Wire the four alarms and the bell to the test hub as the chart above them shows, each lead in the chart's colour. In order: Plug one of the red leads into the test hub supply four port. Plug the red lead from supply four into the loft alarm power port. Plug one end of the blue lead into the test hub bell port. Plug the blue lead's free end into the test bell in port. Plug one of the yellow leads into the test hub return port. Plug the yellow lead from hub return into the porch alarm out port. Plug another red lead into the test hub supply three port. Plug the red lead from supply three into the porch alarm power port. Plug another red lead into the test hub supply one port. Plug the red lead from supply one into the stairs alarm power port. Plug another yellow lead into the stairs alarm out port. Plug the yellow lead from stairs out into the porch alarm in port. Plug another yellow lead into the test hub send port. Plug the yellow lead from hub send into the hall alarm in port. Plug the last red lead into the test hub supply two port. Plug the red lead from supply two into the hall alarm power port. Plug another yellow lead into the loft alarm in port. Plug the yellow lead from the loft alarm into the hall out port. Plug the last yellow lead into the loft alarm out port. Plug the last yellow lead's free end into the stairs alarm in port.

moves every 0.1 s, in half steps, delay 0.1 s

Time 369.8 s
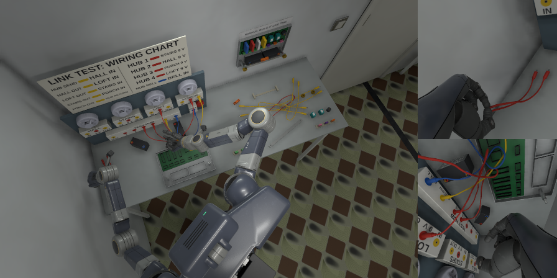C570 R436810368412500548488597477016t515525624i515569625m506543574r490540566l478539559e548744356 L359821315499600500600501499000t517461607i519448608m506455562r490457556l478458551e407792242

L499466524509496511500
L499472524511500514500
L499474521511500514500
L500474523510500513500e498488507
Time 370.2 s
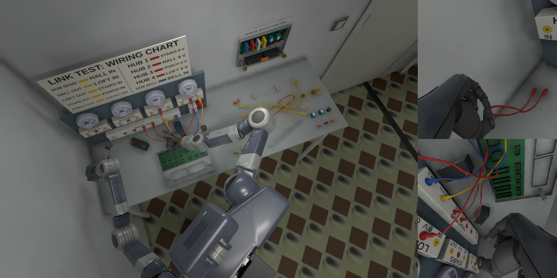C570 R436810368412500548488597477016t515525624i515569625m506543574r490540566l478539559e548744356 L358815321492599506600508502000t517461607i519448608m506455562r490457556l478458551e407790245

L499474524510500513500
L499474524511500514500
L500474523513502513500
L500474523511502511500
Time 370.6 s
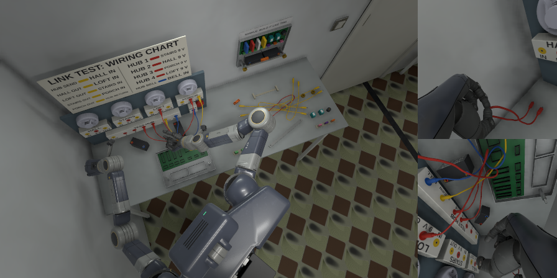C570 R436810368412500548488597477016t515525624i515569625m506543574r490540566l478539559e548744356 L357809328481597515598519503000t517461607i519448608m506455562r490457556l478458551e407788246

L499474521510500513500
L499474521511500514500
L500474523511500514500
L499472524510500513500
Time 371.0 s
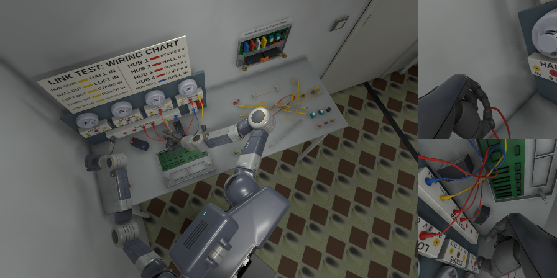C570 R436810368412500548488597477016t515525624i515569625m506543574r490540566l478539559e548744356 L356804333473594521596527504000t517461607i519448608m506455562r490457556l478458551e408787248

L499474521511500511500
L505474519507504509500
L514472517500508503500
L528468513489518493500
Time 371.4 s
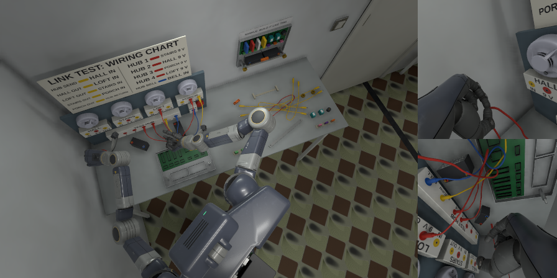C570 R436810368412500548488597477016t515525624i515569625m506543574r490540566l478539559e548744356 L357797339465589528594535504000t517461607i519448608m506455562r490457556l478458551e409785251

L545466508478528482500
L555464502467534475500
L562464502464538470500
L565470502468534472500
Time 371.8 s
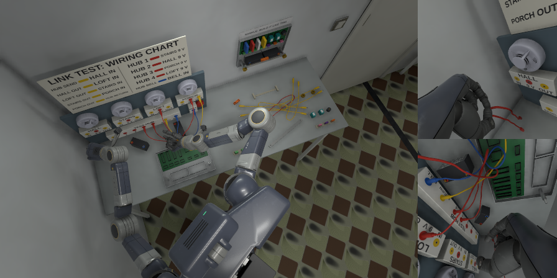C570 R436810368412500548488597477016t515525624i515569625m506543574r490540566l478539559e548744356 L367791341484597516596519478000t517461607i519448608m506455562r490457556l478458551e410776256

L568476502473528478500
L571482503482518486500
L574490503492508493500e518490516
L574496503e517502512
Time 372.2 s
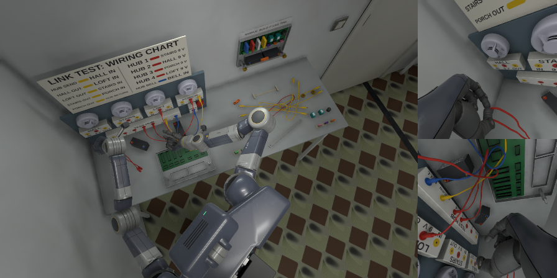C570 R436810368412500548488597477016t515525624i515569625m506543574r490540566l478539559e548744356 L384786342499600500591500460000t517461607i519448608m506455562r490457556l478458551e414770261

L571500503
L560500501
L540498499
L522498498
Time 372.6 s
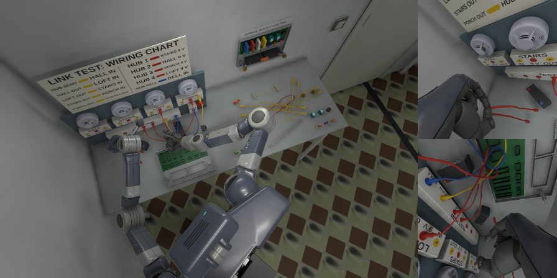C570 R436810368412500548488597477016t515525624i515569625m506543574r490540566l478539559e548744356 L398786343500600500591500459000t517461607i519448608m506455562r490457556l478458551e417772263

L508498497
L502498496
hold
hold
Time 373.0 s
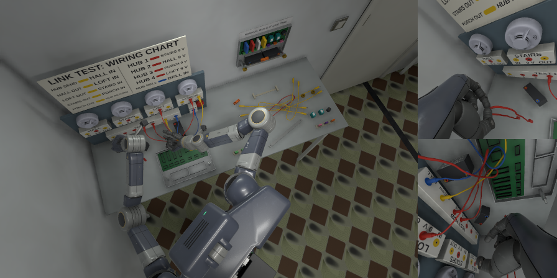C570 R436810368412500548488597477016t515525624i515569625m506543574r490540566l478539559e548744356 L399786343500600499591500459000t517461607i519448608m506455562r490457556l478458551e418772263

hold
hold
hold
hold
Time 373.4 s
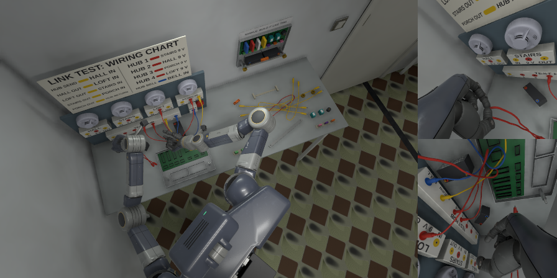C570 R436810368412500548488597477016t515525624i515569625m506543574r490540566l478539559e548744356 L399786344500600499591500459000t517461607i519448608m506455562r490457556l478458551e418772263

hold
hold
hold
hold
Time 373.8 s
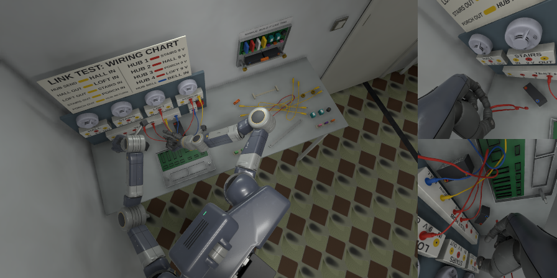C570 R436810368412500548488597477016t515525624i515569625m506543574r490540566l478539559e548744356 L399786344500600499591500459000t517461607i519448608m506455562r490457556l478458551e418772263

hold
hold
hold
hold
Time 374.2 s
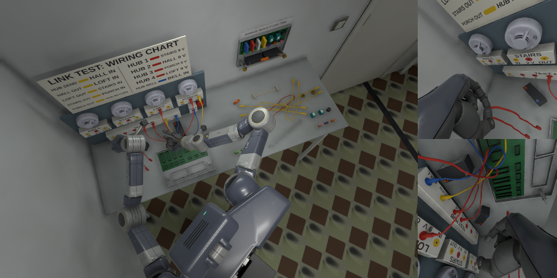C570 R436810368412500548488597477016t515525624i515569625m506543574r490540566l478539559e548744356 L399786344500600499591500459000t517461607i519448608m506455562r490457556l478458551e418772263

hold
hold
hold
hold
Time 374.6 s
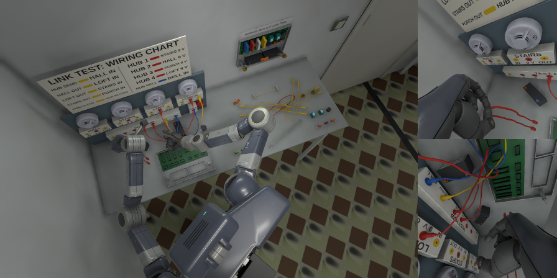C570 R436810368412500548488597477016t515525624i515569625m506543574r490540566l478539559e548744356 L399786344500600499591500459000t517461607i519448608m506455562r490457556l478458551e418772263

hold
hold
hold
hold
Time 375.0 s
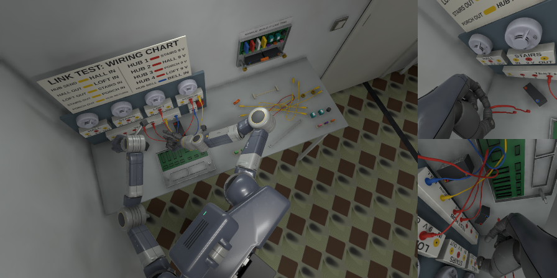C570 R436810368412500548488597477016t515525624i515569625m506543574r490540566l478539559e548744356 L399786344500600499591500459000t517461607i519448608m506455562r490457556l478458551e418772263

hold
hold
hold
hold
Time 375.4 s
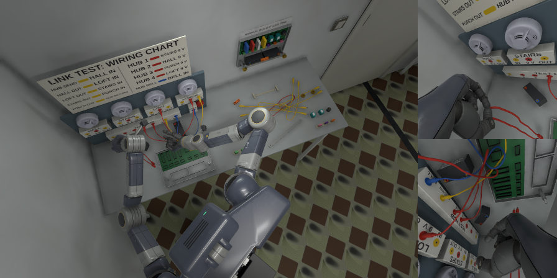C570 R436810368412500548488597477016t515525624i515569625m506543574r490540566l478539559e548744356 L399786344500600499591500459000t517461607i519448608m506455562r490457556l478458551e418772263

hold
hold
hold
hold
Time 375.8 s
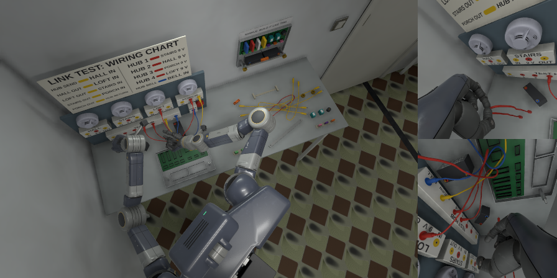C570 R436810368412500548488597477016t515525624i515569625m506543574r490540566l478539559e548744356 L399786344500600499591500459000t517461607i519448608m506455562r490457556l478458551e418772263

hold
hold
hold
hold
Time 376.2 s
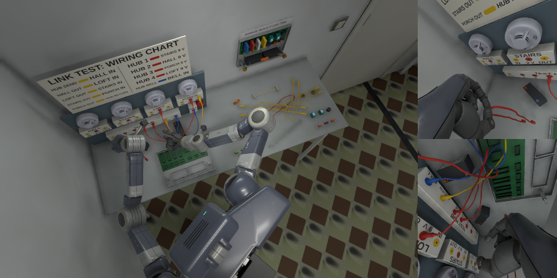C570 R436810368412500548488597477016t515525624i515569625m506543574r490540566l478539559e548744356 L399786344500600499591500459000t517461607i519448608m506455562r490457556l478458551e418772263

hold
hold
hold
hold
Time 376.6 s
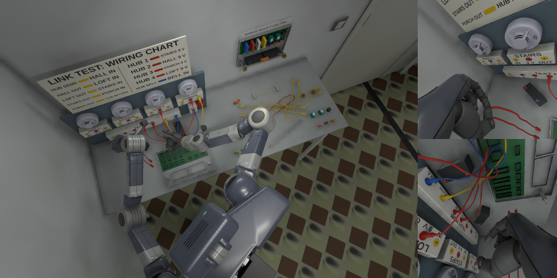C570 R436810368412500548488597477016t515525624i515569625m506543574r490540566l478539559e548744356 L399786344500600499591500459000t517461607i519448608m506455562r490457556l478458551e418772263

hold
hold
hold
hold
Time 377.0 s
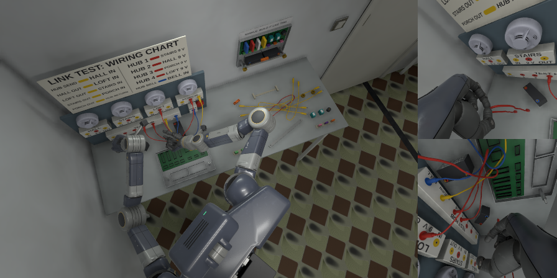C570 R436810368412500548488597477016t515525624i515569625m506543574r490540566l478539559e548744356 L399786344500600499591500459000t517461607i519448608m506455562r490457556l478458551e418772263

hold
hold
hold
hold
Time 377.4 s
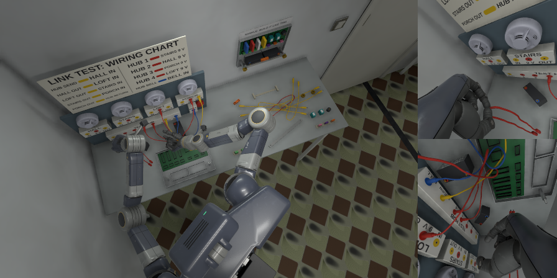C570 R436810368412500548488597477016t515525624i515569625m506543574r490540566l478539559e548744356 L399786344500600499591500459000t517461607i519448608m506455562r490457556l478458551e418772263

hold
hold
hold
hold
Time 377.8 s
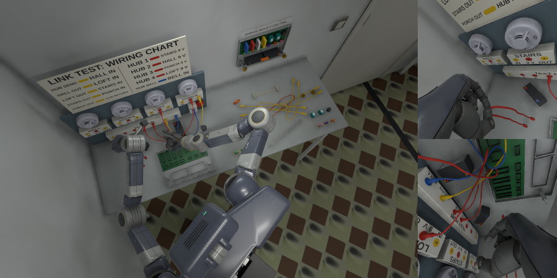C570 R436810368412500548488597477016t515525624i515569625m506543574r490540566l478539559e548744356 L399786344500600499591500459000t517461607i519448608m506455562r490457556l478458551e418772263

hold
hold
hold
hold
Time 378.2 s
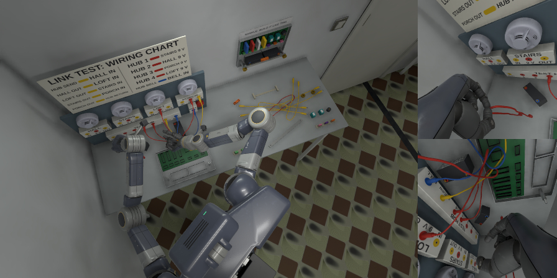C570 R436810368412500548488597477016t515525624i515569625m506543574r490540566l478539559e548744356 L399786344500600499591500459000t517461607i519448608m506455562r490457556l478458551e418772263

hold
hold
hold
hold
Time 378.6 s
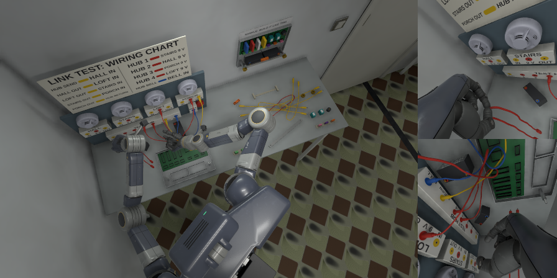C570 R436810368412500548488597477016t515525624i515569625m506543574r490540566l478539559e548744356 L399786344500600499591500459000t517461607i519448608m506455562r490457556l478458551e418772263

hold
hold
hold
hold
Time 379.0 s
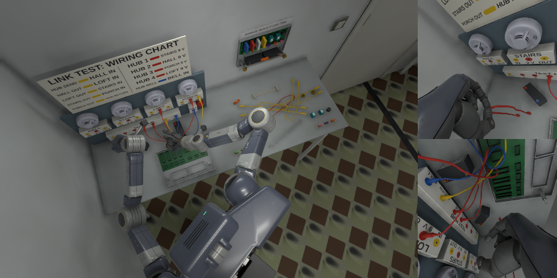C570 R436810368412500548488597477016t515525624i515569625m506543574r490540566l478539559e548744356 L399786344500600499591500459000t517461607i519448608m506455562r490457556l478458551e418772263

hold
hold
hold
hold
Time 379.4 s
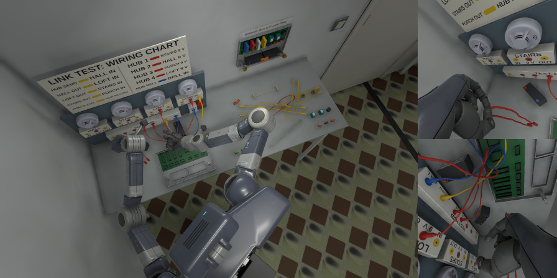C570 R436810368412500548488597477016t515525624i515569625m506543574r490540566l478539559e548744356 L399786344500600499591500459000t517461607i519448608m506455562r490457556l478458551e418772263

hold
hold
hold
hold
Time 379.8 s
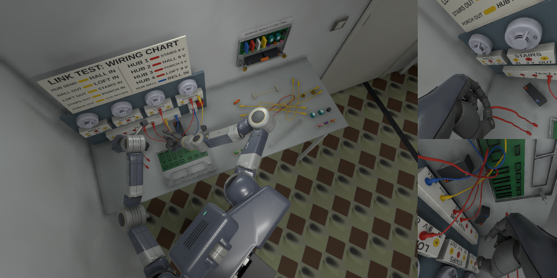C570 R436810368412500548488597477016t515525624i515569625m506543574r490540566l478539559e548744356 L399786344500600499591500459000t517461607i519448608m506455562r490457556l478458551e418772263

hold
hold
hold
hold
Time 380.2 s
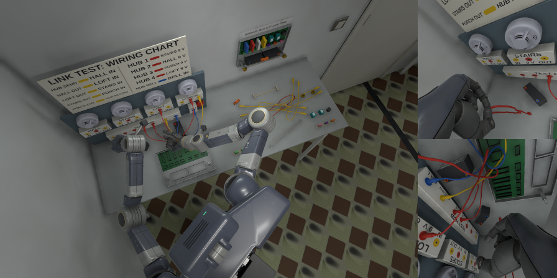C570 R436810368412500548488597477016t515525624i515569625m506543574r490540566l478539559e548744356 L399786344500600499591500459000t517461607i519448608m506455562r490457556l478458551e418772263

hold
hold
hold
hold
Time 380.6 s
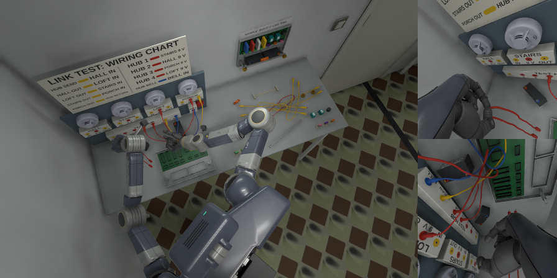C570 R436810368412500548488597477016t515525624i515569625m506543574r490540566l478539559e548744356 L399786344500600499591500459000t517461607i519448608m506455562r490457556l478458551e418772263

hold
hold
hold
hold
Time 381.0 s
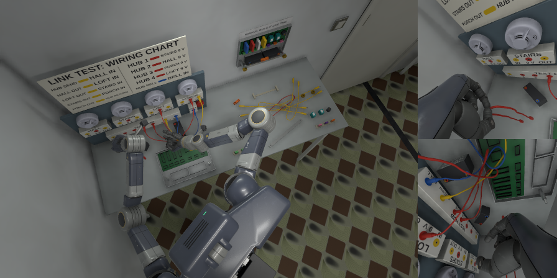C570 R436810368412500548488597477016t515525624i515569625m506543574r490540566l478539559e548744356 L399786344500600499591500459000t517461607i519448608m506455562r490457556l478458551e418772263

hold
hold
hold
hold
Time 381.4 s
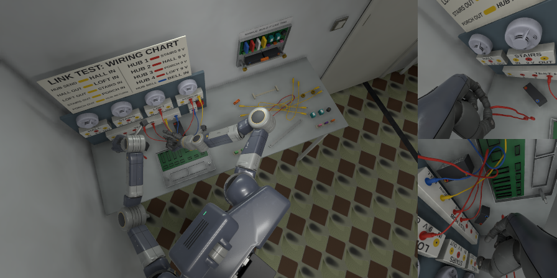C570 R436810368412500548488597477016t515525624i515569625m506543574r490540566l478539559e548744356 L399786344500600499591500459000t517461607i519448608m506455562r490457556l478458551e418772263

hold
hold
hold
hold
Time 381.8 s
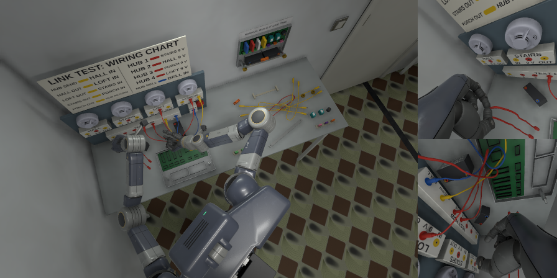C570 R436810368412500548488597477016t515525624i515569625m506543574r490540566l478539559e548744356 L399786344500600499591500459000t517461607i519448608m506455562r490457556l478458551e418772263

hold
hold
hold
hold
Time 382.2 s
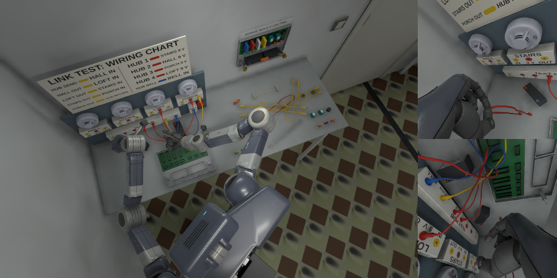C570 R436810368412500548488597477016t515525624i515569625m506543574r490540566l478539559e548744356 L399786344500600499591500459000t517461607i519448608m506455562r490457556l478458551e418772263

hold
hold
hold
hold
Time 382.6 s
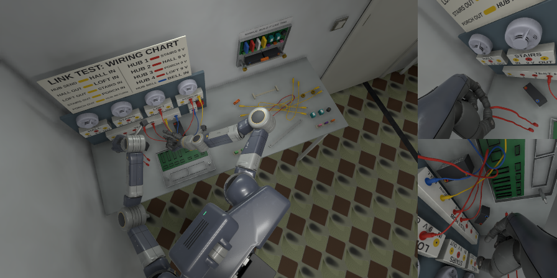C570 R436810368412500548488597477016t515525624i515569625m506543574r490540566l478539559e548744356 L399786344500600499591500459000t517461607i519448608m506455562r490457556l478458551e418772263

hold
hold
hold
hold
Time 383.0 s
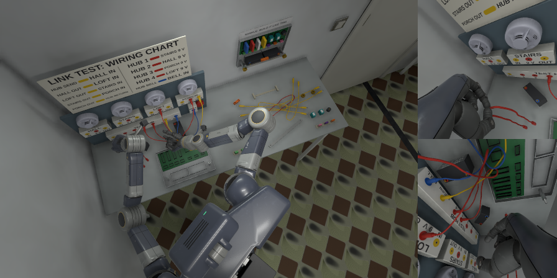C570 R436810368412500548488597477016t515525624i515569625m506543574r490540566l478539559e548744356 L399786344500600499591500459000t517461607i519448608m506455562r490457556l478458551e418772263

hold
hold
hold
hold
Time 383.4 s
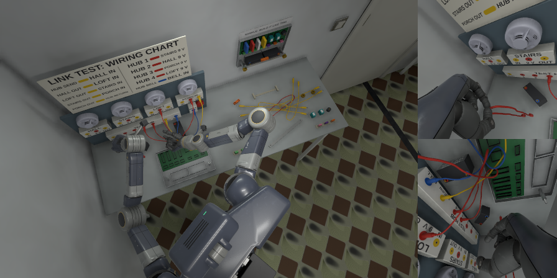C570 R436810368412500548488597477016t515525624i515569625m506543574r490540566l478539559e548744356 L399786344500600499591500459000t517461607i519448608m506455562r490457556l478458551e418772263

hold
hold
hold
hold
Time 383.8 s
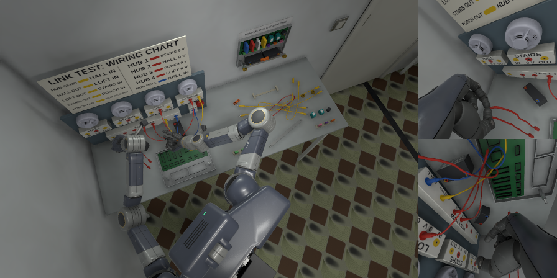C570 R436810368412500548488597477016t515525624i515569625m506543574r490540566l478539559e548744356 L399786344500600499591500459000t517461607i519448608m506455562r490457556l478458551e418772263

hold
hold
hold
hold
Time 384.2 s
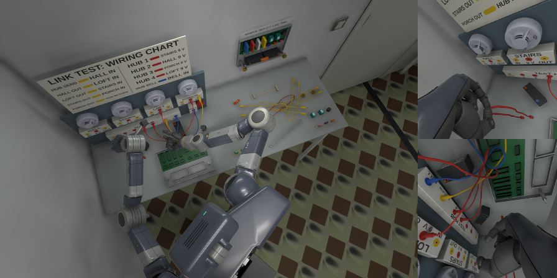C570 R436810368412500548488597477016t515525624i515569625m506543574r490540566l478539559e548744356 L399786344500600499591500459000t517461607i519448608m506455562r490457556l478458551e418772263

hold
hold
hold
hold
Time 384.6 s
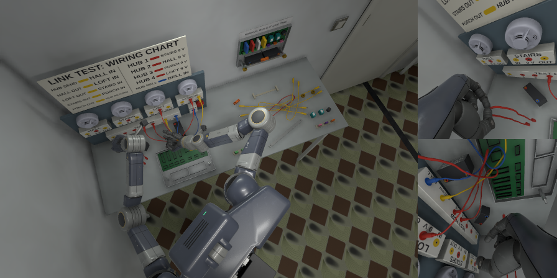C570 R436810368412500548488597477016t515525624i515569625m506543574r490540566l478539559e548744356 L399786344500600499591500459000t517461607i519448608m506455562r490457556l478458551e418772263

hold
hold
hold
L500500497500496500500
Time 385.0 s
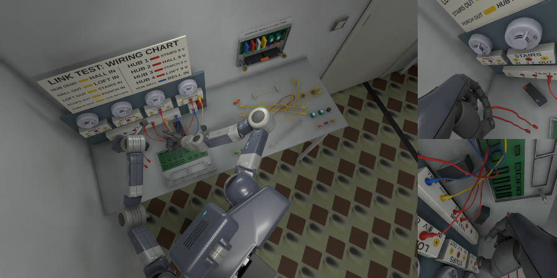C570 R436810368412500548488597477016t515525624i515569625m506543574r490540566l478539559e548744356 L399786344500600499591500459000t517461607i519448608m506455562r490457556l478458551e418772263

L500502497500492500500
L502506499500486500500
L502510499500480500500
L502512499500476500500
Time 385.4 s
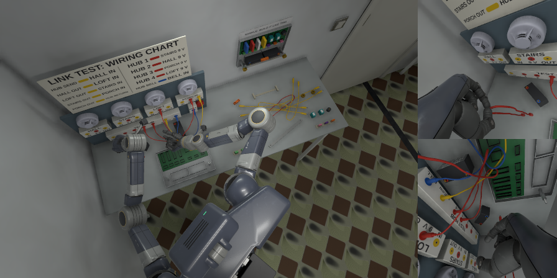C570 R436810368412500548488597477016t515525624i515569625m506543574r490540566l478539559e548744356 L399787344500600499594500465000t517461607i519448608m506455562r490457556l478458551e419772264

L500512497500474500500
L500512497501474502500
L502512499501476502500
L502512499500476500500
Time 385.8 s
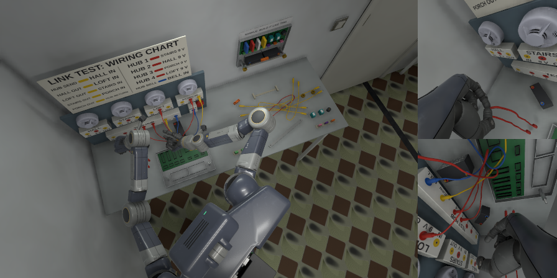C570 R436810368412500548488597477016t515525624i515569625m506543574r490540566l478539559e548744356 L399791344500600499599500486000t517461607i519448608m506455562r490457556l478458551e424770268

L502510499500478500500
L500510497500482500500
L500510497500488500500
L499510496501494502500
